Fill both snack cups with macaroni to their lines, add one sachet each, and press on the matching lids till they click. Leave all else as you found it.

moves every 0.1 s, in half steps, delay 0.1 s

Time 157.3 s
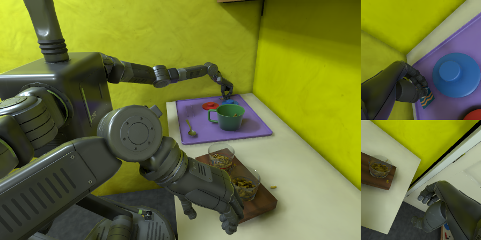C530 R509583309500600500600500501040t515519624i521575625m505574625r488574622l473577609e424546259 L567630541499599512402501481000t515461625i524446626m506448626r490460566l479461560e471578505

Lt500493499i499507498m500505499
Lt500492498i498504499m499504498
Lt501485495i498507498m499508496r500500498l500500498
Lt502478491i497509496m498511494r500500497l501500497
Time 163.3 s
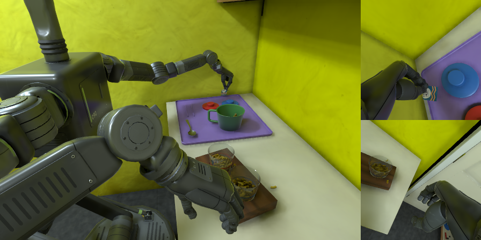C530 R509583309500600500600500501040t515519624i521575625m505574625r488574622l473577609e424546259 L566613539498599512402500481000t515456625i524451625m508450626r490457556l478458551e469574509

hold
hold
hold
hold
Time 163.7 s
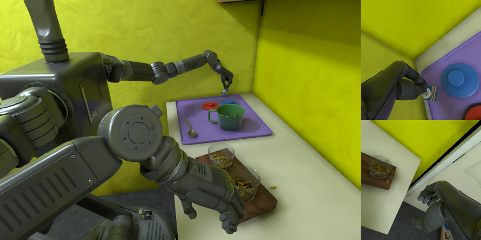C530 R509583309500600500600500501040t515519624i521575625m505574625r488574622l473577609e424546259 L566613539498599512402500481000t515456625i524451625m508450626r490457556l478458551e469574509

hold
hold
hold
hold
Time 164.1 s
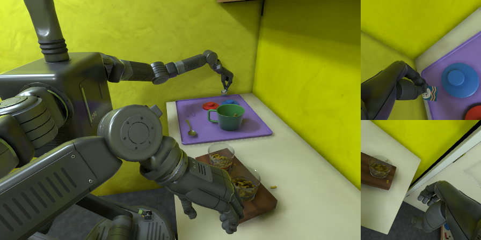C530 R509583309500600500600500501040t515519624i521575625m505574625r488574622l473577609e424546259 L566613539498599512402500481000t515456625i524451625m508450626r490457556l478458551e469574509

hold
hold
hold
hold
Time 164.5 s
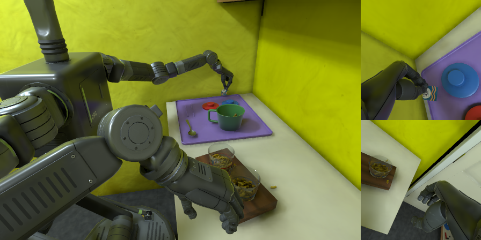C530 R509583309500600500600500501040t515519624i521575625m505574625r488574622l473577609e424546259 L566613539498599512402500481000t515456625i524451625m508450626r490457556l478458551e469574509

hold
hold
hold
hold
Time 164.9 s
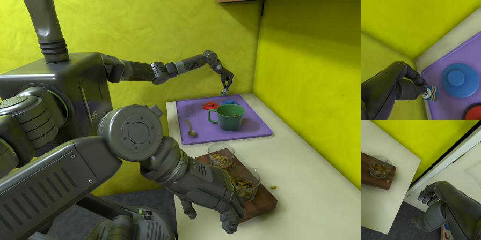C530 R509583309500600500600500501040t515519624i521575625m505574625r488574622l473577609e424546259 L566613539498599512402500481000t515456625i524451625m508450626r490457556l478458551e469574509

hold
hold
hold
hold
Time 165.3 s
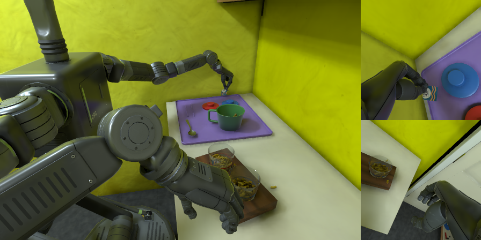C530 R509583309500600500600500501040t515519624i521575625m505574625r488574622l473577609e424546259 L566613539498599512402500481000t515456625i524451625m508450626r490457556l478458551e469574509

hold
hold
hold
hold
